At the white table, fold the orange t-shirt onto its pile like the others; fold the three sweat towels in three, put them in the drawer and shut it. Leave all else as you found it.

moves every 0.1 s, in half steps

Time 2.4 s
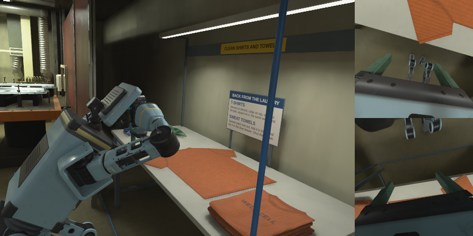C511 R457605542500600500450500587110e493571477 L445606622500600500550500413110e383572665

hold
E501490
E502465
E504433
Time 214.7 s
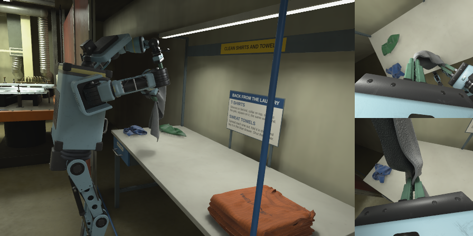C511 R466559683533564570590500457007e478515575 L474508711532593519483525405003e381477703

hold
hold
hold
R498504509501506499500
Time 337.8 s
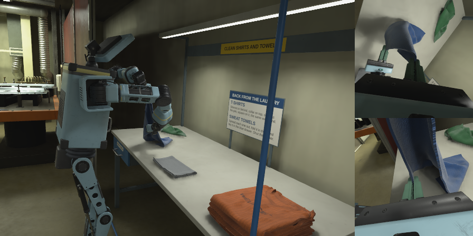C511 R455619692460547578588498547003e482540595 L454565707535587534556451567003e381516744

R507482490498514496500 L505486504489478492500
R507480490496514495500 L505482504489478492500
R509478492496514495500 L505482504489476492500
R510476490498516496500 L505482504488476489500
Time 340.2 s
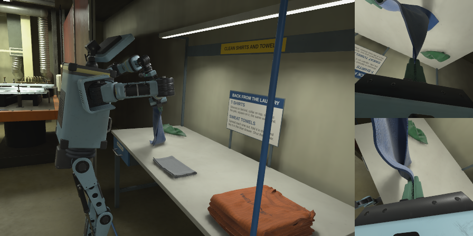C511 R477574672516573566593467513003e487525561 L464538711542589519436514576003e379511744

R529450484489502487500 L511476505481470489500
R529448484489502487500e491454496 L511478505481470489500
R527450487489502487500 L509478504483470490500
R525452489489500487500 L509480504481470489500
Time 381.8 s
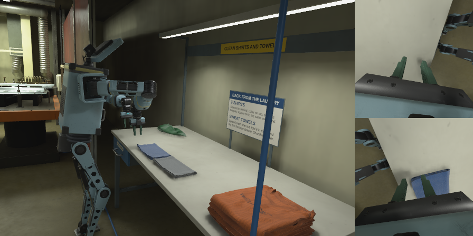C511 R433630702505600502589494545037e458536641 L403630759510599493411505455038e338577813

hold
hold
hold
hold
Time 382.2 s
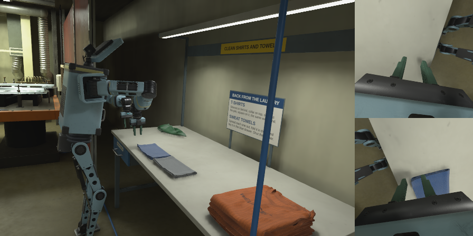C511 R433630702505600502589494545037e458536641 L403630759510599493411505455038e338577813

R511486509503506499500 L501484510502508501500
R523474516506510497500 L503468518504516500500
R530466520508512495500 L505460524505522499500
R529466522508514495500 L502460524504524500500
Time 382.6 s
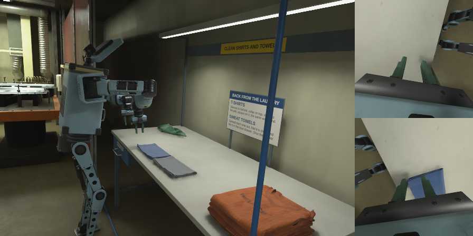C511 R436627704507600505591492540037e458534639 L404625761509599494408506462038e338573815

R531462523509516496500 L504456525504524500500
R534460525509516496500 L505454526506526501497
R536458526509516496500 L506452529506528501500
R537456529510518494500 L507450532506528501500
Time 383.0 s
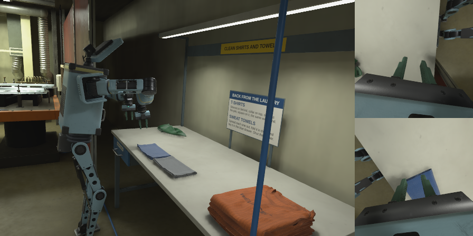C511 R444617710511599511595486527037e458530638 L405614768508600496402507484035e339566817

R538456530510518494500e498476499 L507448532507530500500
R540458531510518494500e497476501 L506448529507530500500
R540456531511520493500 L507448532507530500500
R539454532511520493500 L507448535507532500500
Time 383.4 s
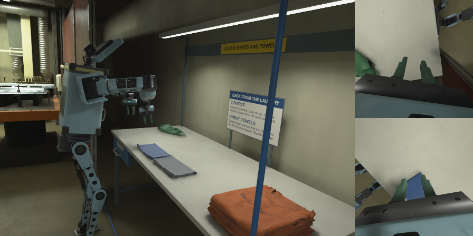C511 R452608716518597517597480512037e457526637 L407603774508600499401508506035e340559820

R541454533513520494500 L506450534506534501500
R540456535513520494500 L507450532506534501500
R540458535513522494500 L507450532509534501500
R540458535513522494500 L507450532509534501497
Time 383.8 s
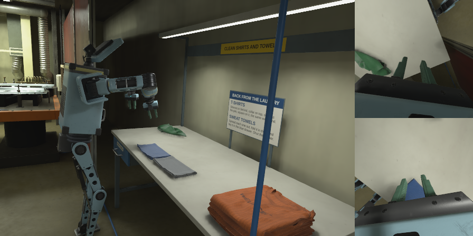C511 R462598723525594522597475495037e457523639 L409592781507600503405506532035e340553821

R541458536514520496500 L508454530507534500500
R541460536515518497500e497488510 L511454529507536500500
R539460537517518498500e497488510 L511454529506536501500
R538462538518518501500 L510456527504536500500
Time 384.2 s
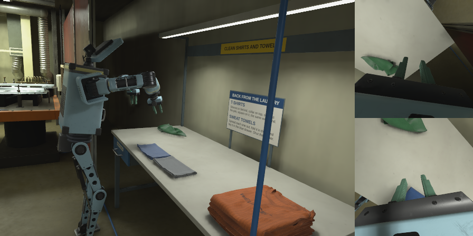C511 R470591730530591528595474480037e456521641 L410583786508600505415504553032e341547822

R539464537518520501500 L510458527504536500500e500462504
R539464537518520501497 L510456527507534500500e497452505
R536464537519518500500 L510458527507534500500e499460502
R484514488494494499500 L499500502500500500500
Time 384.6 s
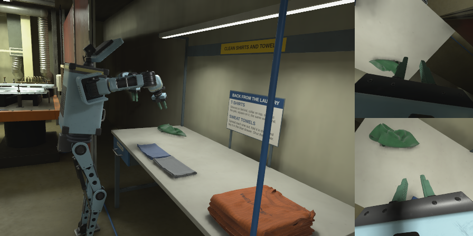C511 R480582739535587536590480462034e456521644 L412577790509599506426503567032e341543822

R468526472
hold
hold
hold
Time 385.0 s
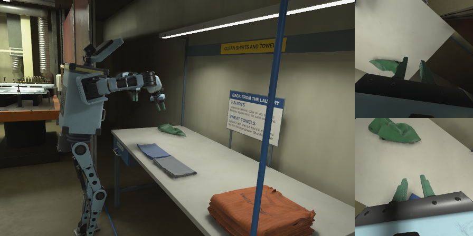C511 R476585735533589533592477468034e456521642 L412576790509599506426503568032e341543822

R497504501499500502500 L498504499
R497514501e509520501 L498514499499500502500e504514505
R500528500499500502500e520542498 L499526502e509532508
R500540500e527558497 L499536502499500502500e513548513
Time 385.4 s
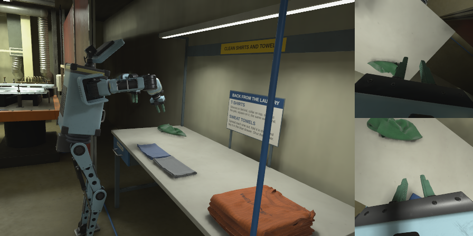C511 R475590735532589532592478469034e458526643 L412581790507600505426502568032e341546823

R503536499499500502500e530562497 L503536499e516552516
R500542500e532570498 L501542498500500500500e518560517
R500550500e529580498 L498550499499500502500e519568516
R500546500e524576498 L500548500e513564513
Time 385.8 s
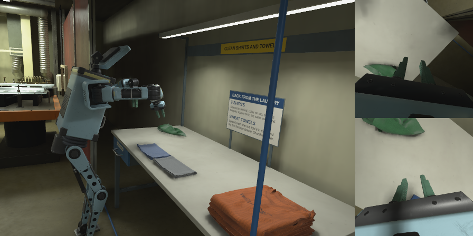C511 R475600735531590531593479469034e464542642 L412590790507600504426502568032e345559826

R500540500e520566498 L500540500e512556512
R500540500e519564500 L500542500e513556510
R500538500e516564500 L500540500e513558510
R500538500e514564499 L500538500501500498500e512556507
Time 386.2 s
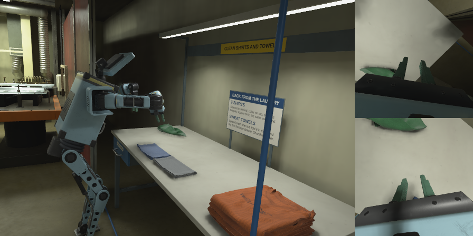C511 R475610735531590531593479469034e468556642 L412601790507600504426502568032e347572828

R502536501501500498500e512560500 L500538500e510552506
R500540500e511560502 L500540500e509552505
R500538500e509558501 L498538499e509550505
R500538500e509556501 L501536498e510548503
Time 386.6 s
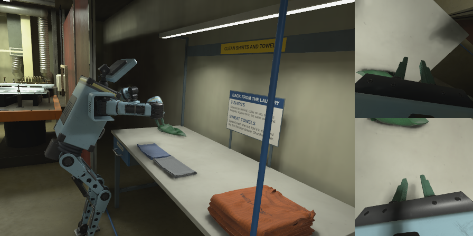C511 R475618735532589532593478469034e471569642 L412609790508600504426503568032e349583830

R500534500e506552501 L500534500e510546503
R500538500e506554501 L500540500e507548504
R500538500e506554501 L500540500501500498500e507548504
R500542500e506560501 L500544500e505550503
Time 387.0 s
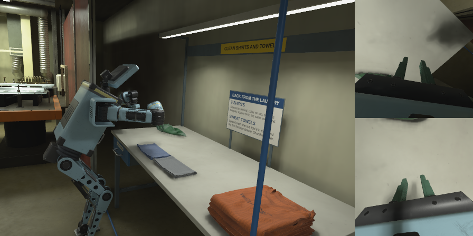C511 R475625735532589532593478469034e472581643 L412616790508600505426503568032e351593830

R500544500501500498500e506560501 L500544500e506550501
R502544501e504558500 L500542500e506550501
R502538501e503552502 L500538500e506544501
R500538500e503552502 L500538500e503540502
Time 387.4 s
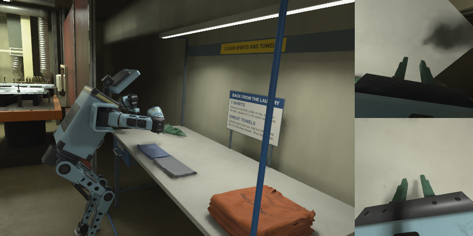C511 R476635735532589532592478469034e473593643 L412626790508600505426503568032e352604831

R499536502e503548502 L500536500e503536502
R500536500e503546502 L500536500e502536504
R500538500e503550502 L500538500e502538504
R500538500e503552502 L500538500e504538505
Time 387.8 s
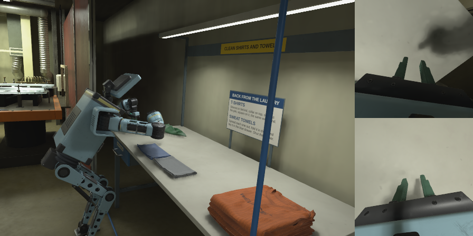C511 R475643735532589532592478469034e474604644 L412634790508600505426503568032e353612831

R500538500e505554503 L502540501e504540505
R500542500e505558503 L500542500e504542505
R500542500e504560505 L500540500e504542505
R502530501e504554505 L500532500501500498500e506536506
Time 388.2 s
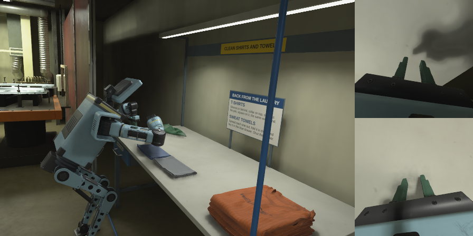C511 R475650735532589533592478469034e475616644 L412643790508600505426503568032e354621832

R500526500e504548505 L500524500e507530504
R503530499498500499500e501540505 L502514501e505518503
Re498528503 L502506501
hold
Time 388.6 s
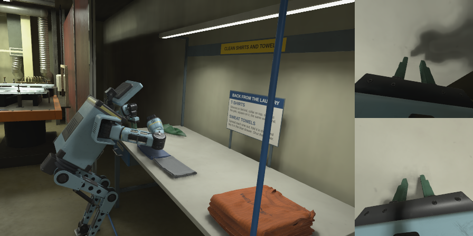C511 R475650735532588534592478469033e476622645 L412645790509599505427503568032e354625833

hold
hold
hold
R502504501
R502480501
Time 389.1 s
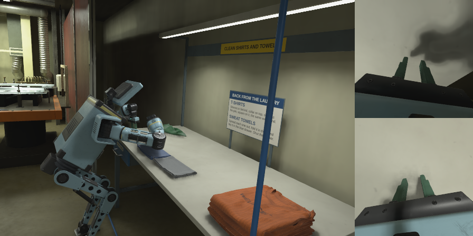C511 R475650736532589533593478469034e476622645 L412645790509599505426503568032e354625833

R506452506
R510436511
R516444516
R519462518
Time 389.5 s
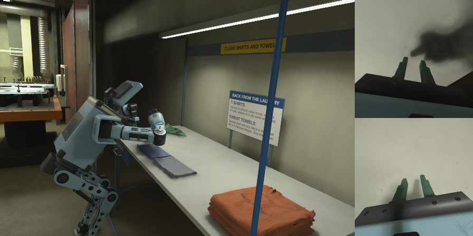C511 R478638738533589532592478469034e476616649 L412645790509599505427503568032e354625833

R513480513
hold
hold
hold
E507494
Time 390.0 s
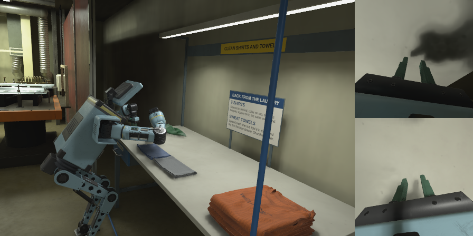C511 R479636739533589532592477469034e476614651 L412645790509599505427503568032e354625833

E528474
E560446
E594414
E623389
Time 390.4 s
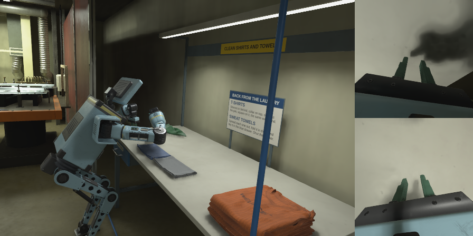C511 R479636739533589532592477469034e476614651 L412645790509599505427503568032e354625833

E640372
E645368
E636376
E616395
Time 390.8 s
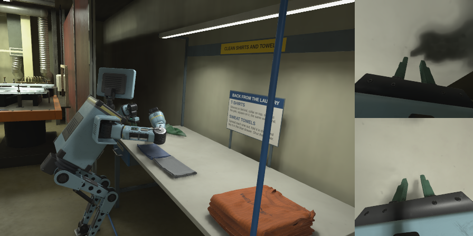C511 R479636739533589532592477469034e476614651 L412645790509599505427503568032e354625833

E584424
E548456
hold
hold
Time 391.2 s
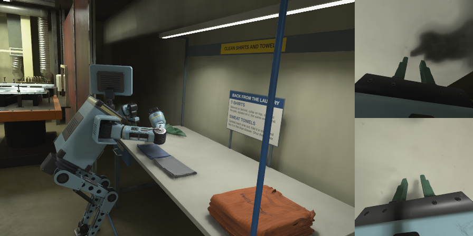C511 R479636739533589532592477469034e476614651 L412645790509599505427503568032e354625833

hold
hold
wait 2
E497503
E480519
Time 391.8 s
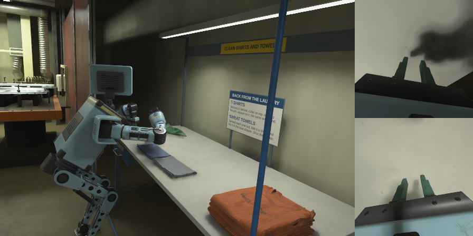C511 R479636739533589532592477469034e476614651 L412645790509599505427503568032e354625833

E450545
E416577
E385604
E364624
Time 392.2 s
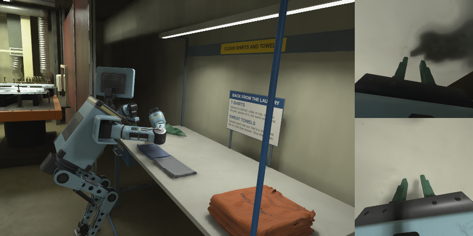C511 R479636739533589532592477469034e476614651 L412645790509599505427503568032e354625833

E355632
E359628
E376612
E406586
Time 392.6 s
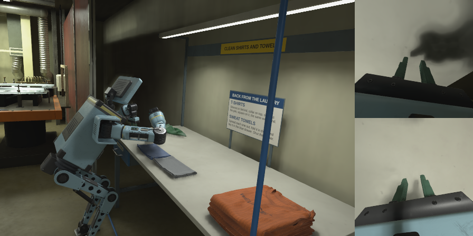C511 R479636739533589532592477469034e476614651 L412645790509599505427503568032e354625833

E442553
hold
hold
hold
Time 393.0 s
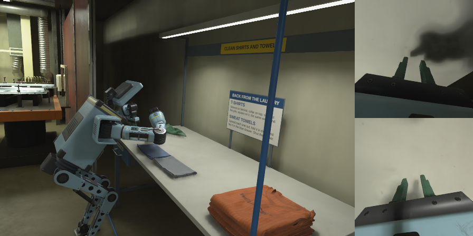C511 R479636739533589532592477469034e476614651 L412645790509599505427503568032e354625833

hold
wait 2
R519494518505504499500
R539486537508508498500
R551484551511512497500
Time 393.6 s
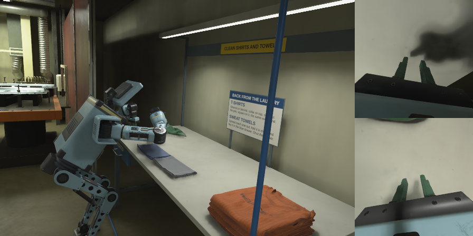C511 R483635743534588534591478466034e476614653 L412645790509599505427503568032e354625833

R557486557512512495500
R563488563515512495500
R566490565515514495500
R567496563518518497500
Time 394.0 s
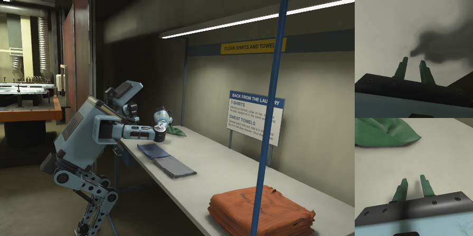C511 R497633755540583538587479455034e475613662 L412645790509599505427503568032e354625833

R568500566522520499500
R565508564522520502500
R564514561523522504500
R560520556523522504500
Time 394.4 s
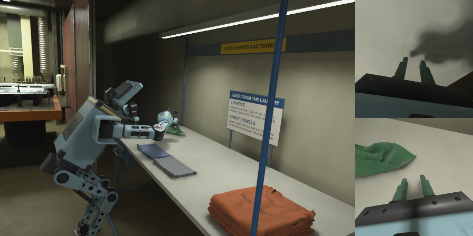C511 R511634769546577544579488439034e472615673 L412645790509599505427503568032e354625833

R555524553521520503500
R549526547519518504500
R539524539514514504500
R524514523509508501500
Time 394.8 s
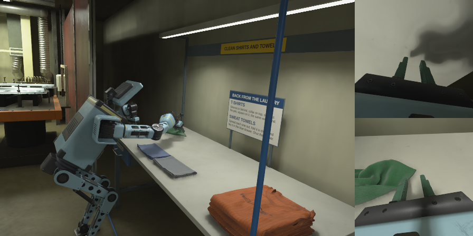C511 R522639779549573548570499429034e468616683 L412645790509599505427503568032e354625833

R508506507
hold
hold
R508504510
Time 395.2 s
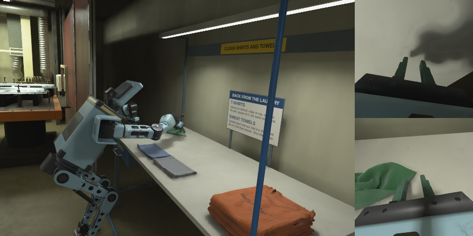C511 R523640780550572548569500428034e467617683 L412645790509599505427503568032e354625833

R518508517
R522510522
R523514520
R518520520
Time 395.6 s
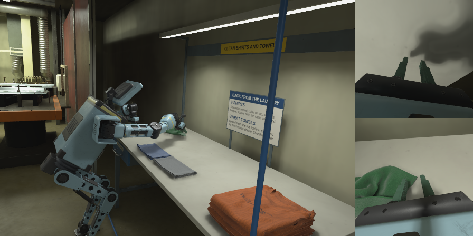C511 R527642784550572548569500428034e464615690 L412645790509599505426503568032e354625833

R516522516
R513524513
R511526509
R508528507
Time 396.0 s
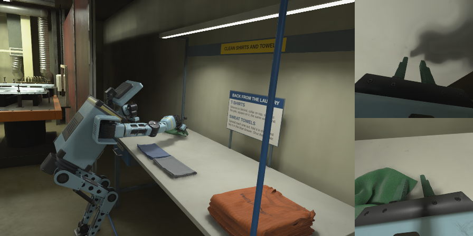C511 R530647786550572548569500428034e460615696 L412645790509599505427503568032e354625833

R504526505
R502516501
R500506500
hold
